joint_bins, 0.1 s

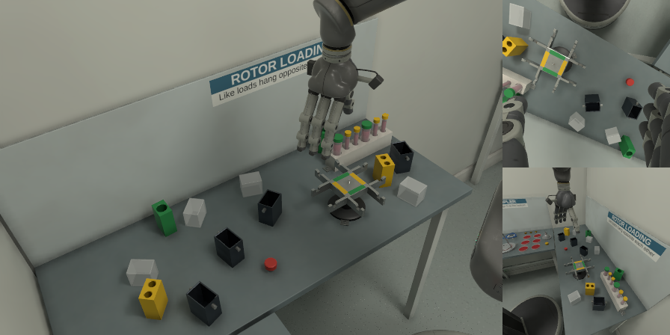R joints -26 15 -34 111 -8 67 -122, 531 -39 369, 0 0 -100, 0 100 0, 152, tips 0 -92 176, 30 90 178, 0 90 178, -30 90 178. Torso joints 857. Base. Camera 185 748 980, 46 -61 -65, -83 -55 -6

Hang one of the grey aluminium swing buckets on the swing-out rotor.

128 129 128 128 128 128 128 255 128 128 128 128 128 128 128 128 128 128 128 128 128 135 128 140
